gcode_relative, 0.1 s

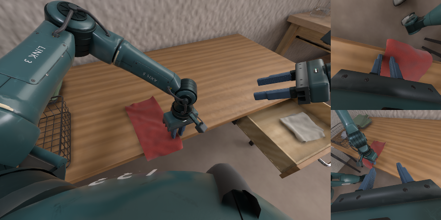R 485 -116 1033, 14 80 -58, 99 -17 1, 59. L 400 89 813, -5 5 -100, -71 70 7, 22. Base. Head 20 49. Camera 103 27 1294, 62 23 -75, 35 -94 0

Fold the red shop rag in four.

T2 G91 G1 X-0.5 Y0.1 Z0.0 A0.1 B-0.4 C0.0 S17.5
